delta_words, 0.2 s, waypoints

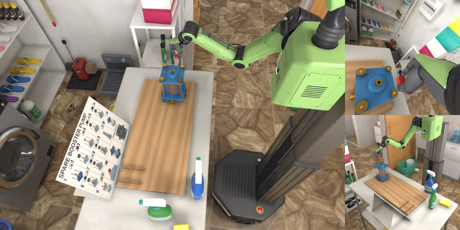R -34 885 939, 4 100 -5, -62 6 78, 11, tips 15 30 124, 16 66 125, 7 45 63, -11 43 55. Base. Camera 1169, -6 84 54, 100 7 0

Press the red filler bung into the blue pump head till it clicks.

R left 19 down 25 near 25 ccw 9 close 11t502518495i503483495m500500500r500500500 B500500500
